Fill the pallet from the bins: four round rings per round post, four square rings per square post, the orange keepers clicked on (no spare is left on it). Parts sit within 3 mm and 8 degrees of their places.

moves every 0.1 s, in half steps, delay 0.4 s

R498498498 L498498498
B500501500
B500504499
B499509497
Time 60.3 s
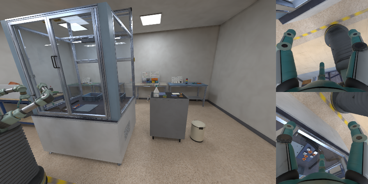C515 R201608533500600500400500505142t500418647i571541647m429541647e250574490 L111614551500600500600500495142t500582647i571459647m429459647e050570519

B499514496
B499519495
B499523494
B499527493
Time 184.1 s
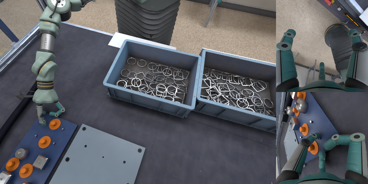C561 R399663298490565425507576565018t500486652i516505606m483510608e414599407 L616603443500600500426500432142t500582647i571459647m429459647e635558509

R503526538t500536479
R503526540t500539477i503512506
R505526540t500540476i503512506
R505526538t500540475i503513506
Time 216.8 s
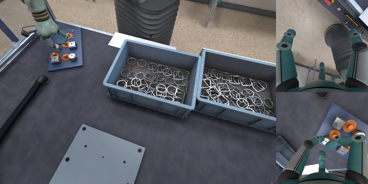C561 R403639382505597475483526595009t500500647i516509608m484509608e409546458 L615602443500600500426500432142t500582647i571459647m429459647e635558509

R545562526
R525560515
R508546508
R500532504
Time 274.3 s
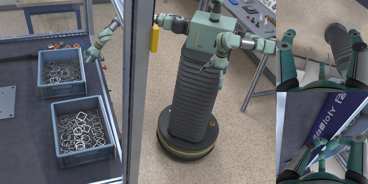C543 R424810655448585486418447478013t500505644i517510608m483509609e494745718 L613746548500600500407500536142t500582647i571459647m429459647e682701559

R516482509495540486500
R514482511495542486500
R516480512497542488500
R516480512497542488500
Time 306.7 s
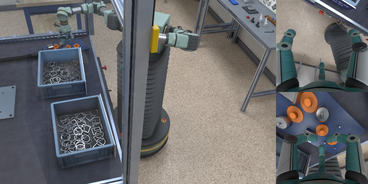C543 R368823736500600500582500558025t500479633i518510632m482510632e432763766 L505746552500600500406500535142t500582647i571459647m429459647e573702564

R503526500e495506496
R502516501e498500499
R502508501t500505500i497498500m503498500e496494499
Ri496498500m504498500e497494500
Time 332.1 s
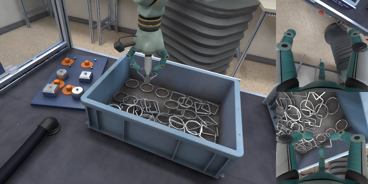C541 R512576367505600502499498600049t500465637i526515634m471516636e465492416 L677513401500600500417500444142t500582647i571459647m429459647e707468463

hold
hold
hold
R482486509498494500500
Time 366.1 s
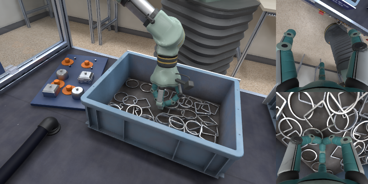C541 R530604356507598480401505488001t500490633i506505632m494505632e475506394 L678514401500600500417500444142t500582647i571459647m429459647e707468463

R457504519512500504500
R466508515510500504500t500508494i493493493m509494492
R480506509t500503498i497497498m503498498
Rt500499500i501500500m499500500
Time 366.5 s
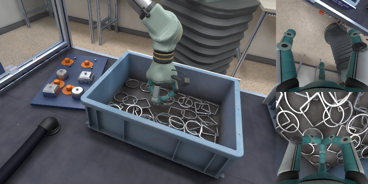C541 R524601359505599487401503488001t500490633i506505632m494505632e474499396 L678514401500600500417500444142t500582647i571459647m429459647e707468463

R498498504t500498500i502501500m498501500
R500494504t500496500i503502500m497502500
R500478504t500494500i506503500m494504500
R504462502500502500500t500497500i504502500m496502500
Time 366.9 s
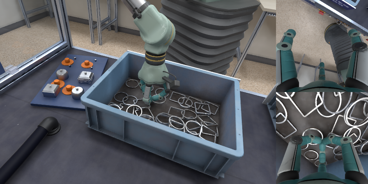C541 R520602360503600492401502488001t500490633i506505632m494505632e474498396 L677514401500600500417500444142t500582647i571459647m429459647e707468463

R510458498496510496500t500491500i511505500m490505500
R518464495494522492500t500484501i516508500m484508500
R524474491490532490500t500481504i519510506m481510506
R530482487488536488500
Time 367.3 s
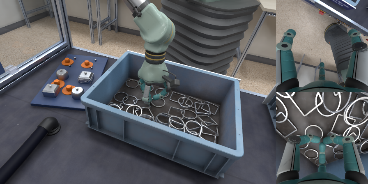C541 R520599360503600492401502488012t500485633i511508632m489508632e474495397 L678514401500600500417500444142t500582647i571459647m429459647e707468463

R532486487486538488500m492504504
R532486487484540488500t500498501
R534484487484540488500
R534484487486540488500
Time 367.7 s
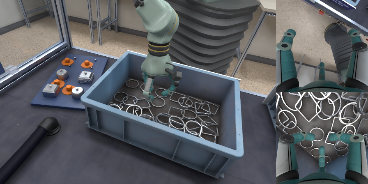C541 R525594358508598484401509509053t500465636i530517637m470518637e473494399 L678514401500600500417500444142t500582647i571459647m429459647e707468463

R534484487486540488500
R532486487486540488500t500499501
R532486487486538488500
R530488489486534488500
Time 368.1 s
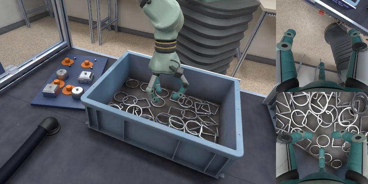C541 R530592355510596475406517530056t500465637i531518638m468518638e473497398 L678514401500600500417500444142t500582647i571459647m429459647e707468463

R520490493490524492500
hold
hold
hold
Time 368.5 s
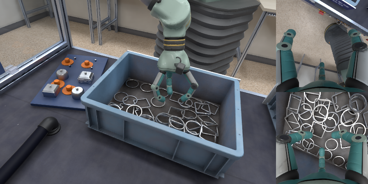C541 R537590351510592463419529551057t500464638i531518638m468518638e473502397 L678514401500600500417500444142t500582647i571459647m429459647e707468463

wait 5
R502516492508500502500
R504534484516500504500
R507544480520502507500
R506538484518502507500
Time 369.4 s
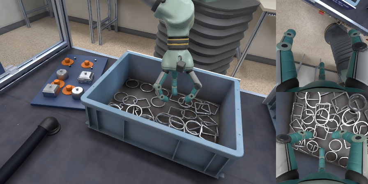C541 R537590351509592462421530553057t500464638i531518638m468518638e473503396 L678514401500600500417500444142t500582647i571459647m429459647e707468463

R504528490512500504500
R504520494506500502500
R502512498
R502506500
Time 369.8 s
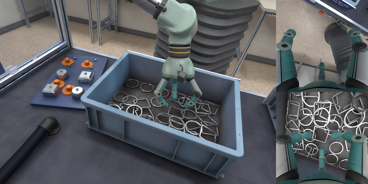C541 R538596348506595471420523556057t500464638i531518638m468518638e476512392 L678514401500600500417500444142t500582647i571459647m429459647e707468463

hold
R500500502t500502498i497498495m504498495
Rt500512495i490494495m511494495
R500498502t500512495i490494496
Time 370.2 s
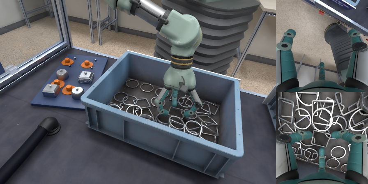C541 R538600346505597475420519557057t500464638i531518638m468518638e477516391 L678514401500600500417500444142t500582647i571459647m429459647e707468463

Rt500505498i500499500m500501500
Rt500502499i494496497m505496497
R500496502i492494496m506496497
R500494504t500503499i491493495m507495496
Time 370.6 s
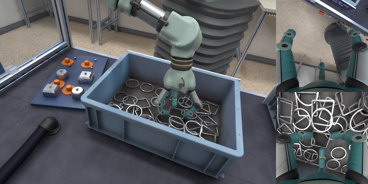C541 R538601346505597475420519557050t500467636i529517635m472516635e477516391 L678514401500600500417500444142t500582647i571459647m429459647e707468463

R500492504t500506498i490494495m508496496
R500492504t500507497m509497496
R500488504t500508497i489494495m510497496
R498482506t500509496i488494494m510496495
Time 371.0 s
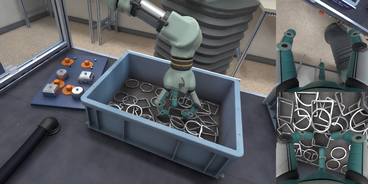C541 R538601346505597475420519557051t500466637i529516635m472515634e477516391 L678514401500600500417500444142t500582647i571459647m429459647e707468463

R494462510i487493493m511495495
R484444515502498500500
R463432525508490502500t500511495i485492492m513495494
R439432532516482506500
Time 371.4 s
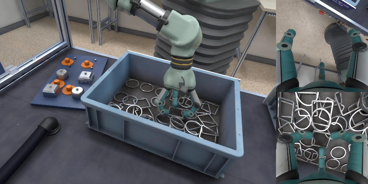C541 R538599347505597475420519557050t500466637i529516635m472515634e477515391 L678514401500600500417500444142t500582647i571459647m429459647e707468463

R421436540520476507500t500512495i484491492m514494493e478406551
R411440543522474507500i483491491m515493493e482406557
R407444545522472507500t500513494i482490490m516493492e486414560
R409446543522474507500
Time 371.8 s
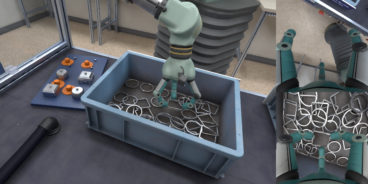C541 R534590350505597478418517555050t500466637i529516635m472515634e473503396 L678514400500600500417500444142t500582647i571459647m429459647e707468463

R425456538518478507500t500515493i481489489m517492491
R443466528514484504500i480489489m518492491
R469480517508490502500t500516493i479488488m519491490
R486490508504496502500
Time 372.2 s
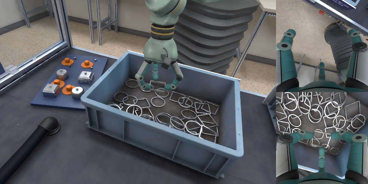C541 R517579358503600492409506542050t500466637i530516635m472515634e471485408 L677513401500600500417500444142t500582647i571459647m429459647e707469463

Rt500517492i478487487m520491489
Rt500518491i477487486m521490488
hold
hold
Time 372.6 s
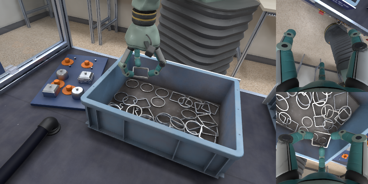C541 R507574362501600500406501533050t500466637i530517635m472515634e471479412 L678514401500600500417500444142t500582647i571459647m429459647e707469463

hold
R484490511
R463482521
R435474536498502498500
R414472547496502496500
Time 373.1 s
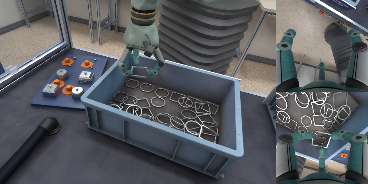C541 R507574362500600500406500533050t500466637i530517635m472515634e471479412 L678514401500600500417500444142t500582647i571459647m429459647e707469463

R400478553496504496500
R396488555
R396502555498504498500
R398514553498502498500m521491489e484510564
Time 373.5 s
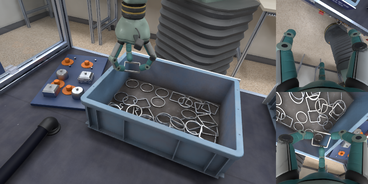C541 R497571367502600499406502534050t500466637i530517635m472515634e470473422 L678514400500600500417500444142t500582647i571459647m429459647e707469463

R402530551496502498500
R406544549496502498500
R415560545496504498500
R427570538
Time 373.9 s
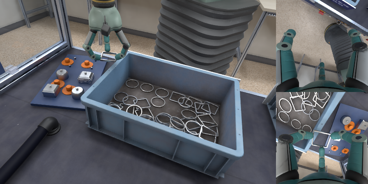C541 R478571377504600497407504536050t500466637i530517635m472515634e467471436 L678514401500600500417500444142t500582647i571459647m429459647e707469463

R451568526
R476556515500500500500
R492532508
R500512504
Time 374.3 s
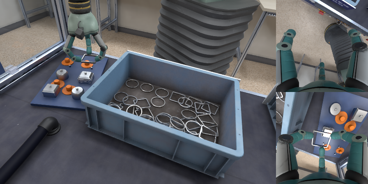C541 R461581385506600495407507537050t500466637i530517635m472516634e464478443 L677514401500600500417500444142t500582647i571459647m429459647e707469463

hold
hold
hold
hold
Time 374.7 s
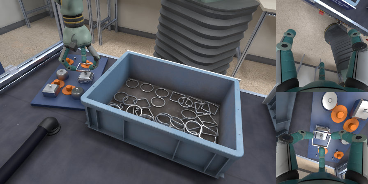C541 R458590387506600495407507537050t500466637i530517635m472516634e462483442 L678514400500600500417500444142t500582647i571459647m429459647e707469463

hold
hold
R500510502
R500524502500502500500
R500530502
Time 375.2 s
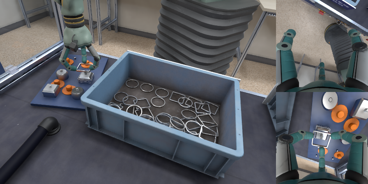C541 R458589387506600495407507537050t500466637i530517635m472516634e462483441 L677514401500600500417500444142t500582647i571459647m429459647e707469463

R500526502
R500520502
R500516502
R500510502
Rt500514493i482490490m516494493
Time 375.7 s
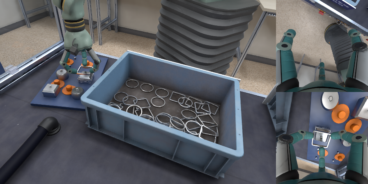C541 R458594387506600495408507538050t500466637i530517635m472516634e461486439 L678514401500600500417500444142t500582647i571459647m429459647e707469463

Rt500505498i493496497m506498498
Rt500499501i501500501m500500501
R500498502t500497503i502501503m498501503
Rt500496504i503502505m497502505
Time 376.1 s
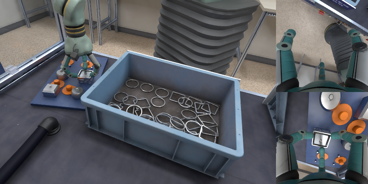C541 R458597387506600495408507538050t500466637i530517635m472516634e461487438 L678514401500600500417500444142t500582647i571459647m429459647e707469463

Rt500496505i504503506m495503507
R502498504t500498503m496503505
Rt500498501m497502502
hold
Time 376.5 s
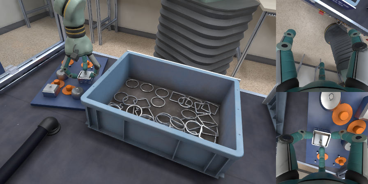C541 R458597387506600495408507538057t500463640i532518639m470517638e461487438 L677514401500600500417500444142t500582647i571459647m429459647e707469463

Rt500500499
R500494502
R500476502t500499500
R500456500t500499500e503480516
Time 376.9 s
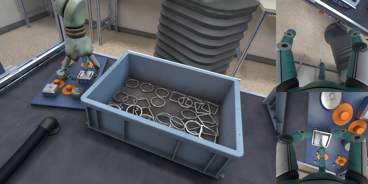C541 R458598387506600495408507538062t500461642i534520642m467519641e461487438 L678514401500600500417500444142t500582647i571459647m429459647e707469463

R496438496502500504500e508470512
R492434488504498506500t500502498i496498495m503498495
R491452484504488504500t500509494i490494491m510494492
R487474480504476502500t500512491i490494491m510494492
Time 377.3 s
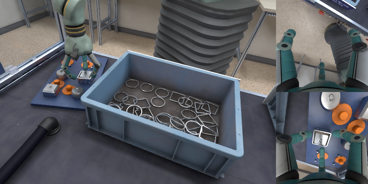C541 R458594387506600495408507538063t500461642i534520642m466520641e461485439 L677514400500600500417500444142t500582647i571459647m429459647e707469463

R485490478502466502500i491495495m509495495
R483496473502462502500i493496498m507496498
R481498471500460502500t500502499
R479498467500460504500t500503500i496498500m504498500
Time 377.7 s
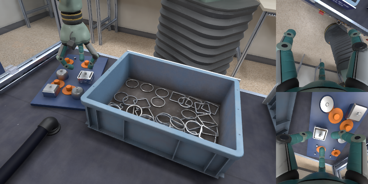C541 R456585384503600498405504532045t500468636i526515634m474515634e463481439 L678514401500600500417500444142t500582647i571459647m429459647e707469463

R479500467500460504500t500505500
R477502465500462504500t500504499i499499499m501499499
R479502467500464502500t500507497i493496496m507496496
R481502469500468502500t500500499i498499499m502499499
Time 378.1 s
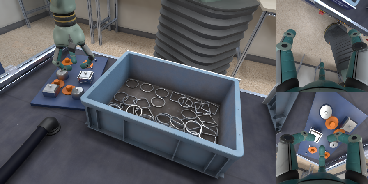C541 R452585378502600499400502507032t500474633i520511632m481511632e463484434 L677514401500600500417500444142t500582647i571459647m429459647e707469463

R489500482500478502500t500504498i493496496m507496496
R494498494t500499502i503502503m497502503
hold
R500496504500500500500t500499502m496502503
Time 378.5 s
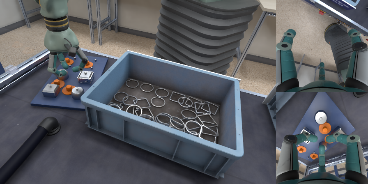C541 R448586371501600500401501483020t500480631i515509630m485509630e463487428 L678514400500600500417500444142t500582647i571459647m429459647e707469463

Ri502501501m498501501
hold
hold
R500510502
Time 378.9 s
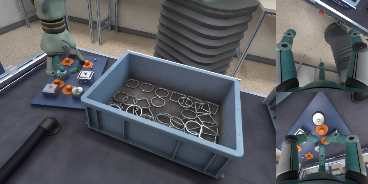C541 R447586370500600500402500479024t500479633i517510633m483510633e463488427 L678514401500600500417500444142t500582647i571459647m429459647e707469463

R500524504
R500542504
R500550502
R500550502
R500544502
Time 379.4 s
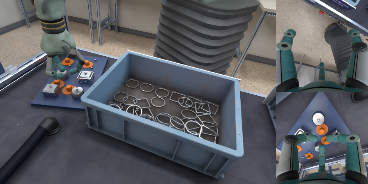C541 R447588370500600500402500479025t500479633i518510633m482510633e463489426 L678514401500600500417500444142t500582647i571459647m429459647e707469463

R502534502e498526488
R502524502
R500514502
R500508504t500505500i496498500m504498500
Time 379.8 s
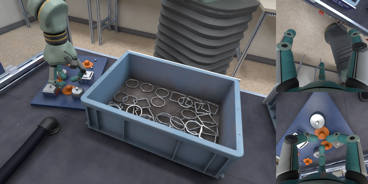C541 R447597370500600500402501479025t500479633i518510633m482510633e462494423 L677514401500600500417500444142t500582647i571459647m429459647e707469463

Rt500506500i495497500m505497500
hold
Rt500499500i499500500m505497500
Rt500502498i496497497m504498497
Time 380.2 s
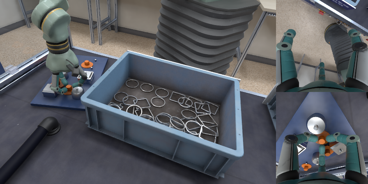C541 R447602370500600500402500479025t500480633i518510633m482510633e462497422 L678514401500600500417500444142t500582647i571459647m429459647e707469463

Rt500507495i489493492m510494492
Rt500510494i486492490m512493490
Ri487493491
Rm511494492
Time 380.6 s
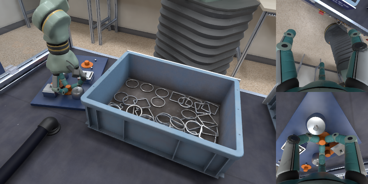C541 R447602370500600500402500479017t500483633i515509633m487508633e462497422 L678514401500600500417500444142t500582647i571459647m429459647e707469463

R500492504
R498482504
R498460504
R500436506
R507414516
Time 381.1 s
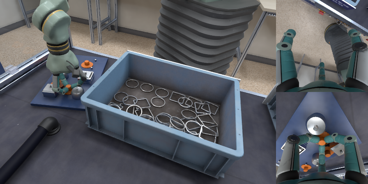C541 R447602370500600500402500479015t500484632i514507632m487507632e462497422 L678514401500600500417500444142t500582647i571459647m429459647e707469463

R519404531
R538420557e504438564
R552446578t500510494i486492490m513493491
R554472578t500511493i485491488m514492489
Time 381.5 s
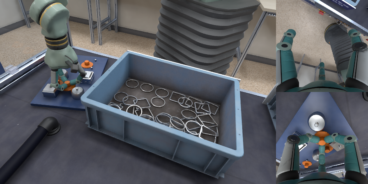C541 R447595371500600500402500479015t500484632i514508632m487507632e462491426 L677514400500600500417500444142t500582647i571459647m429459647e707469463

R542482561t500510494i486492490m513493490
R523490535t500509494i487493490m512493491
Rt500508495i488493492m511494492
R502498504
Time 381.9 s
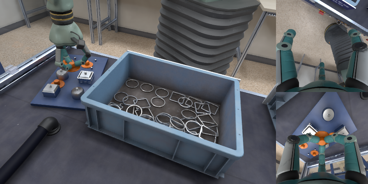C541 R454582381500600500402500479014t500485632i514508632m487507632e463479439 L678514401500600500417500444142t500582647i571459647m429459647e707469463

hold
hold
hold
hold
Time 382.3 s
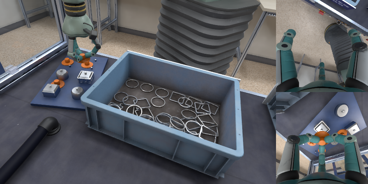C541 R458580387500600500402500479015t500485632i514508632m487507632e464477442 L678514401500600500417500444142t500582647i571459647m429459647e707469463

hold
hold
hold
R500510502
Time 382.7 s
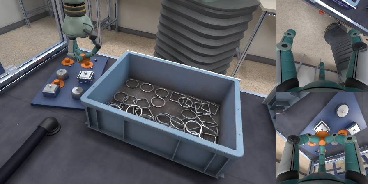C541 R458580387500600500402500479015t500485632i514508632m487507632e464477442 L678514401500600500417500444142t500582647i571459647m429459647e707469463

R502524504
R502540504
R502546504
R502546502
R500538502
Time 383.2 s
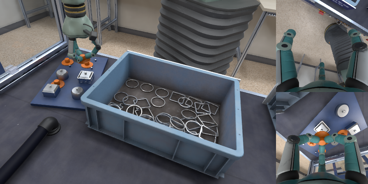C541 R458582387500600500402500479015t500485632i514508632m487507632e464478441 L678514401500600500417500444142t500582647i571459647m429459647e707469463

R500526502
R500518504
R502518504e496518494
R502520502
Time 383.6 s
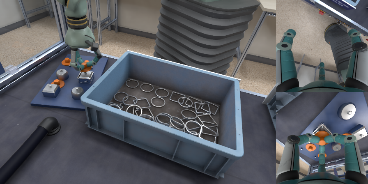C541 R459592387500600500402500478015t500485632i514508632m487507632e462483437 L677514400500600500417500444142t500582647i571459647m429459647e707469463

R500514502
hold
Rt500509494i487492490m512492491
Rt500511493i485491488m514491489
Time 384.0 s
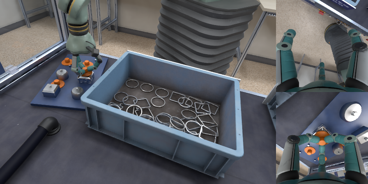C541 R459596387500600500402500479015t500485632i514508632m487507632e462486436 L678514401500600500417500444142t500582647i571459647m429459647e707469463

Rt500512493i484490487m515491488
hold
R500508502
R500512502
R500518502
R500522502
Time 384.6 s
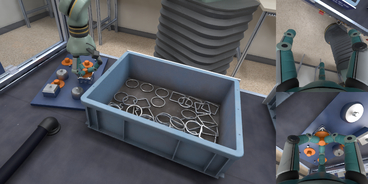C541 R459596387500600500402500479015t500484632i514507632m487507632e462486436 L678514401500600500417500444142t500582647i571459647m429459647e707469463

hold
hold
R500510502
R500502502
R500494502
